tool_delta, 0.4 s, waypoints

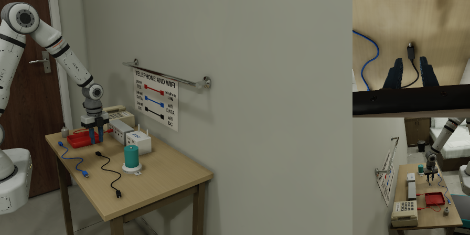R -348 526 1184, 0 100 0, 71 0 70, 28. Base. Camera 598, 0 33 94, 100 -1 0

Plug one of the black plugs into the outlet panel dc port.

R497500562501500500500 B500500500
